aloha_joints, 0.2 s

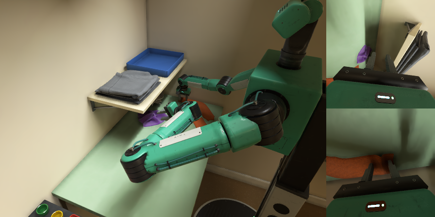R joints 45 23 -11 32 14 -73 69, 701 -545 16, 4 -21 -98, 99 17 0, 43. L joints 63 36 -92 131 3 -89 7, 531 76 300, 85 -11 -52, 53 9 84, 30. Torso joints 804. Base. Camera 63 836 953, 43 -71 -56, -85 -53 2
[1.098, 0.631, -1.603, 2.295, 0.051, -1.551, 0.120, 0.27, 0.784, 0.408, -0.199, 0.564, 0.236, -1.272, 1.208, 0.39, 0.804, 0.000, 0.000, 0.000]

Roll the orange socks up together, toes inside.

[1.099, 0.630, -1.603, 2.294, 0.052, -1.551, 0.119, 0.27, 0.782, 0.407, -0.199, 0.557, 0.236, -1.265, 1.208, 0.37, 0.804, 0.000, 0.000, 0.000]
